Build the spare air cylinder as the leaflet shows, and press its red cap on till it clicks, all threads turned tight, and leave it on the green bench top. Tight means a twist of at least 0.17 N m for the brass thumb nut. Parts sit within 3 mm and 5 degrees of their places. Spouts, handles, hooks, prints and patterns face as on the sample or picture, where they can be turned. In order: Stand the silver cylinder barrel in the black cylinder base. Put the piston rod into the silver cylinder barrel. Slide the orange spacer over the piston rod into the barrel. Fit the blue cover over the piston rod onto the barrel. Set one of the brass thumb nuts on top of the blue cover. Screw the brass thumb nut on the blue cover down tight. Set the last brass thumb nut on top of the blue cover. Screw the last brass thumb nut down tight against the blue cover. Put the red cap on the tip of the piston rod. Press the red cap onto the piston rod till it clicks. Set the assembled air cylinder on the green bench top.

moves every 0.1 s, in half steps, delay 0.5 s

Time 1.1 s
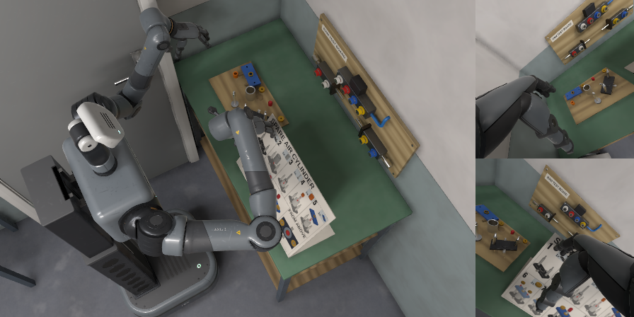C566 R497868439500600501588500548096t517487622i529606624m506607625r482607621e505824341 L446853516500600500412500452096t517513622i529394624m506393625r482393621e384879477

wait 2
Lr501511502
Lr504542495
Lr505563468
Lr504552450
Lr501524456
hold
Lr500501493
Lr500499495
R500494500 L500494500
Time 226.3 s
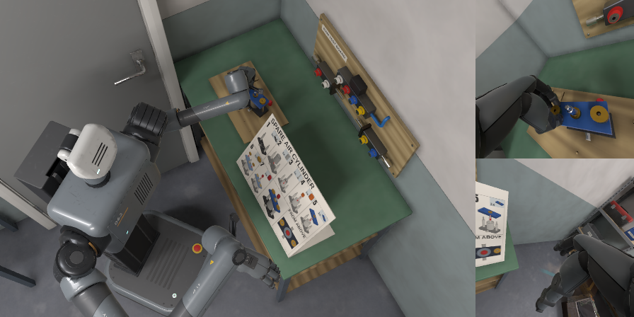C566 R501861327500600501591500459096t517487622i529606624m506607625r482607621e427816261 L495908510499600500466500406016t518468622i525436624m506436623r487460564e407876451

L498498504499574498500t500495499i500503499m500503499r500500501
L500498503500544497500t500501500i500500499m500500499
L500496500499512498500t500501500i500499500m500499500
L500496500500484500500t500501500i500498500m500498500
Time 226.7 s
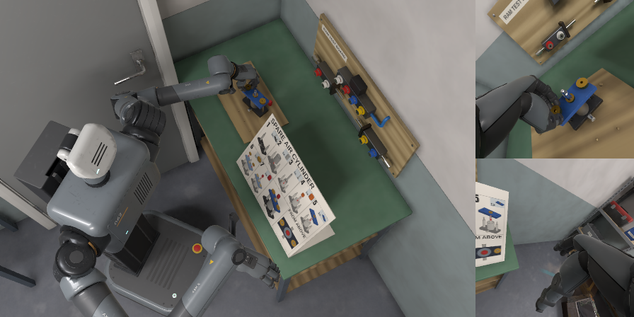C566 R501860327500600501591500459096t517487622i529606624m506607625r482607621e428816261 L494908510499600500407499463015t518468623i525436624m506436624r487460560e390861465

L499496498500450500500t500501500i500498500m500498500
L500496497498418501500t500502500i500497500m500497500e489564444
L502498496500400500500
L503500498500390500500i500498500
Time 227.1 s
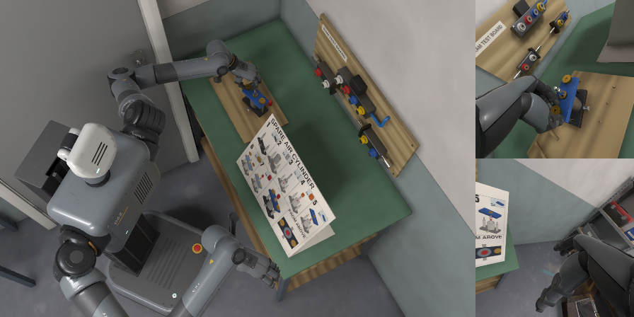C566 R501860327500600500591500459096t517487622i529606624m506607625r482607621e428816261 L494908510500600500400500509018t518470623i525435624m506435624r487460561e390846478

L505500497500388500500t500503500i500499500r500500503
L504502499501388502500t499503500r500500504
L504502499501386502500r500500504
L503502500501388502500t499500501m500500501r500500503e611546462
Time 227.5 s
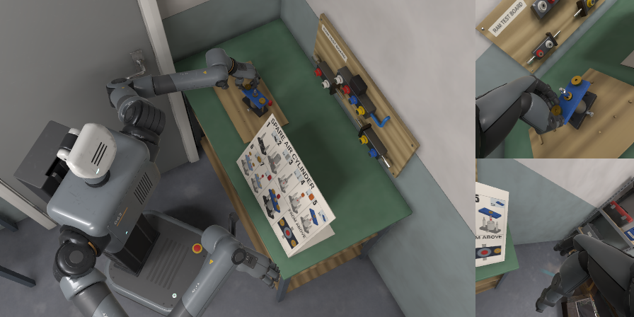C566 R500860327500600500591500459096t517487622i529606624m506607625r482607621e428816261 L494907510499600499407499464023t518472623i525432624m506432624r487460561e388852472

L503502500501414502500t500496501i500503501m500504501r500500502
L503502500501450502500t500495500
L500502500501478502500t500495500i500504500m500505500
L499500498500492503500t500498499i500501499m500502499
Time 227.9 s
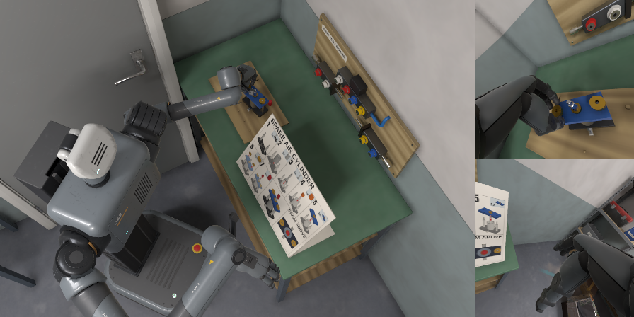C566 R500860327500600500591500459096t517487622i529606624m506607625r482607621e428816261 L494907510500600499464499407027t517475623i526431624m506431624r487460564e399871456

L499500498t500493498i500503499m500503498r500500499
Lt501490497i500505499m500505498r500500497
Lt501488496i499506498m500507497
L500500500500506500500t501485495i499508498m500508497r500500497
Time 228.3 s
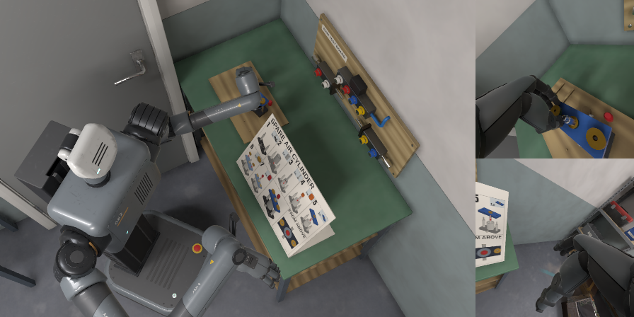C566 R501861327500600500591500459096t517487622i529606624m506607625r482607621e427816261 L495907510501600500517500402022t517471624i525433625m506433625r487460566e417878449

L500498500500514500500t501487496i499507498r500500497
L497498500500546500500t501486496m500508497r500500497
L497500500500586500500r500500497e405472526
L494500499499606498500t501484495i499507498m500509497r500500497
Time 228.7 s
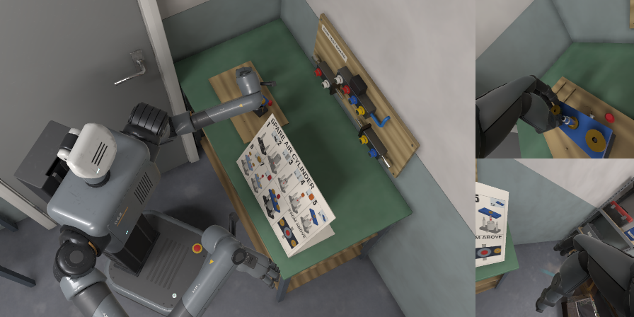C566 R501860327500600500591500459096t517487622i529606624m506607625r482607621e428816261 L495907510500600500519500402018t517469623i525434624m506434624r487460565e419878449

L494500499499612498500t501482494i499508498m500510497
L496500501499614498500t501481493i499509497m500511496r500499498e411426561
L497500502499614498500t501482494m500510496
L497498502499610498500t501483494r500499499
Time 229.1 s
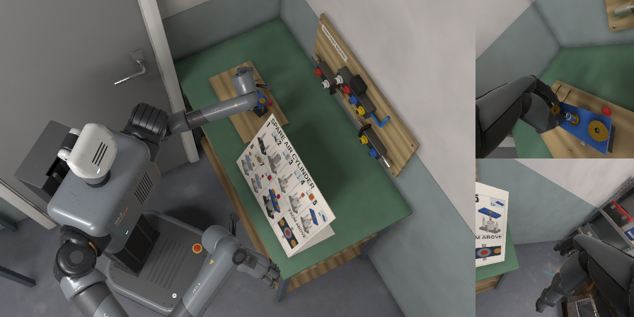C566 R501861327500600500591500459096t517487622i529606624m506607625r482607621e427816261 L495908510499600500494500400017t517468623i525435624m506435624r487460561e414877450

L497498502500604497500i499508498r500499499
L500498503500584497500t500491497i500504499m500505498e508428559
L501498502499556498500t500499500i500501500m500500501r500501500e517480524
Lt500501500i500499500m500499500r500501501
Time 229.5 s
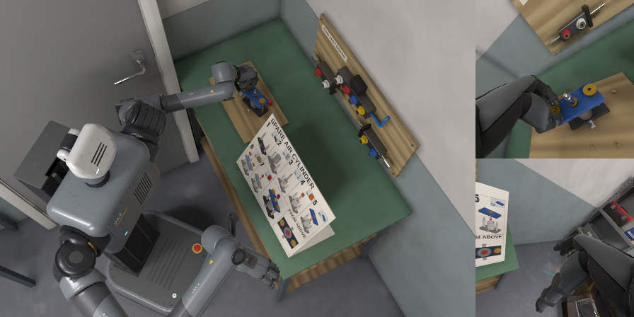C566 R500860327500600501591500459096t517487622i529606624m506607625r482607621e428816261 L494908510499600500422499438016t518468623i525435624m506435624r487459558e393866461

L500496500500498500500t500501500i500499500m500498500e501512492
L500496500500464500500t500501500i500498500m500497500e490524475
L500498500500428500500t500502500i500497500m500497500
L500498497500406500500e500580431
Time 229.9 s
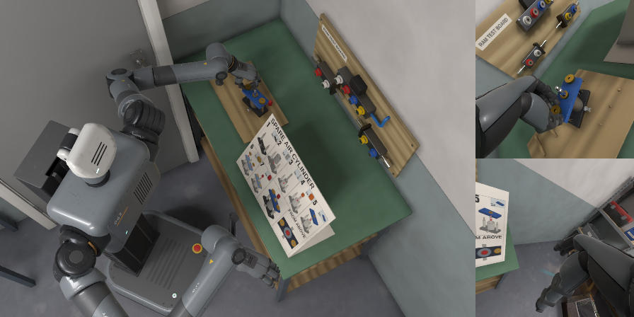C566 R500860327500600500591500459096t517487622i529606624m506607625r482607621e428816261 L494908510500600501400500502017t518469623i525435624m506435624r487458557e388846477

L502498496500394500500
L505500497500388500500t500502500r500500503
L506500498500386500500t500502500r500501504
L504502499501386502500t499503500r500501506
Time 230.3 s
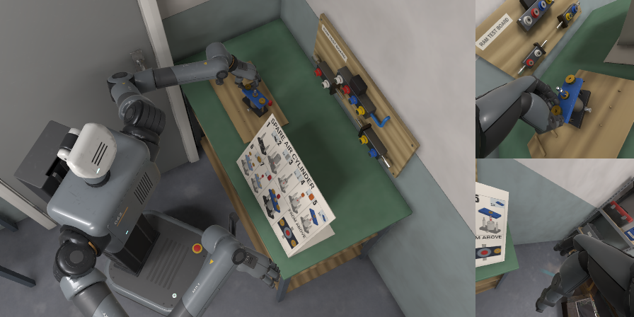C566 R501860327500600500591500459096t517487622i529606624m506607625r482607621e428816261 L494908510500600500401500489022t518471623i525433624m506432625r487459558e389849475

L503504500501386502500r500500505e606548459
L502504499501402502500t499496500i500503500m500505500r500500505
L500502500501436502500t500496500i500504500
L500502500500466503500t500496500m500505500
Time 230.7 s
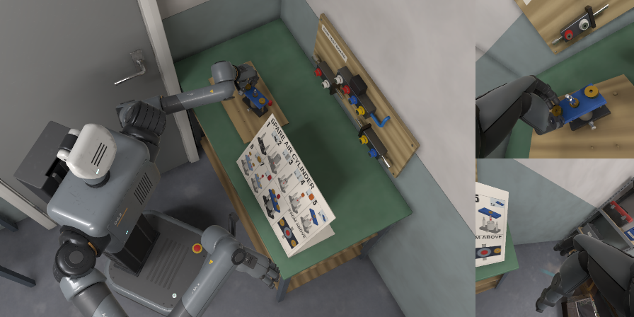C566 R500860327500600500591500459096t517487622i529606624m506607625r482607621e428816261 L494907510500600499438500421026t518473623i526431624m506431625r487459559e393867459

Lt500500501i500501500m500501499
Lt500495499i500502500m500504499r500500499
L499500498t502484495i499507498m500509496r500500497
Lt502480493i499509497m500511496
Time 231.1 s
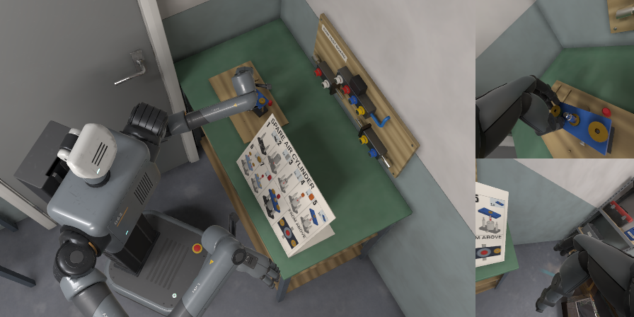C566 R501860327500600500591500459096t517487622i529606624m506607625r482607621e427816261 L495907510501600500510500400024t517473623i525432624m506433625r487460566e414878449

L499500498500502500500t501488496i500506498m500507497r500500497
L499498498500510500500t501488496i499508498m500509497r500500497
L497498500500532500500r500500497
L497500500500570500500r500500497
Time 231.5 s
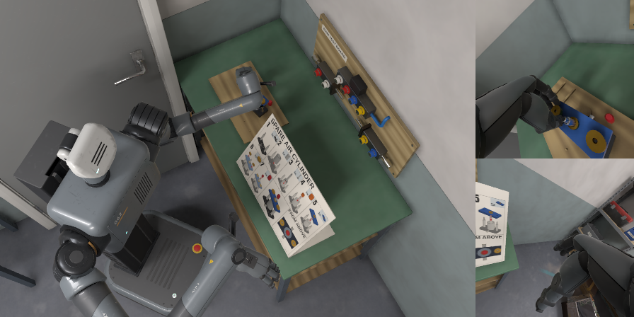C566 R500860327500600500591500459096t517487622i529606624m506607625r482607621e428816261 L495907510500600500519500402019t517470623i525434625m506435625r487460566e419879448

L497500500500600500500e398464533
L496500498500612500500t501485495r500500497
L496500498499614498500t501483495i499509498m500509497
L497500500499614498500t500483495r500499498
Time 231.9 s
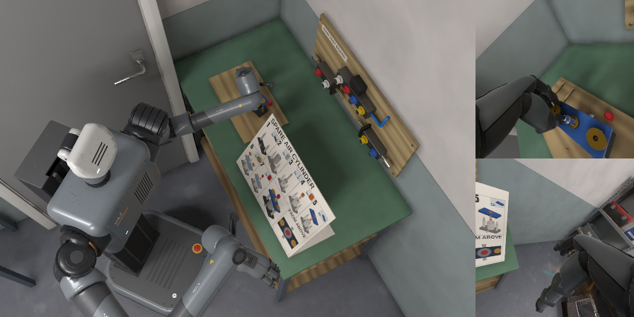C566 R501860327500600500591500459096t517487622i529606624m506607625r482607621e428816261 L495907510500600500513500401017t517468623i525435624m506436624r487460562e418879449

L498498501499612498500t499484495
L498498501499608498500t498486495i499509497r500499499
L498498501499596498500t498491497i500506498m500505498e499410577
L501498502499568498500t499497499i500503499m500501499e515458541
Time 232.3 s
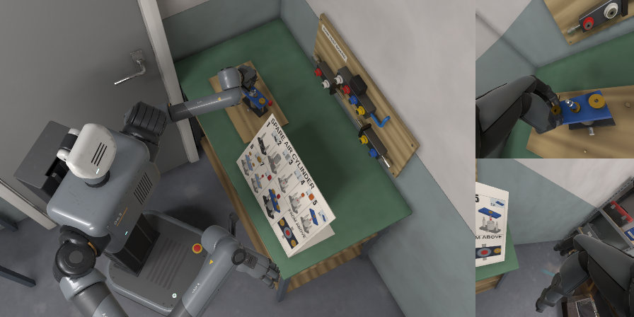C566 R500860327500600501591500459096t517487622i529606624m506607625r482607621e428816261 L494908510499600500443500418016t518468623i525435624m506436624r487460559e400872455

L501496502499538498500t500501500i500501500m500498500r500501501e515498511
L502496499499508498500i500499500m500497500
L499496498500480500500t499501500i500499500m500497500
L499496498500442500500t499501500i500498500m500497500e486536463
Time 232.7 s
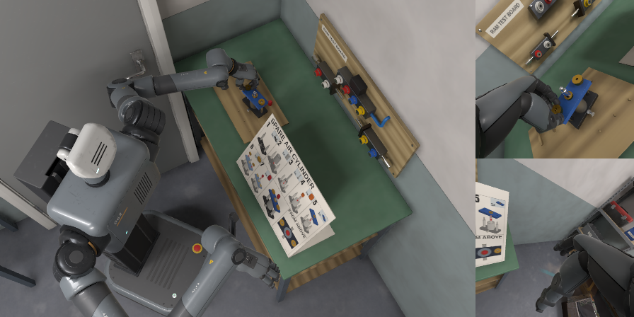C566 R500860327500600500591500459096t517487622i529606624m506607625r482607621e428816261 L494908510499600501401499485016t519468623i525434625m506438624r487459557e388852471

L500498497498412501500t500503500i500497500m500496500
L502500496500396500500i500497500e518590418
L503502498500388500500t498500501i500503500m500501501r500500506
L504502499502412499500t498497501i499506500m500504501r500500509
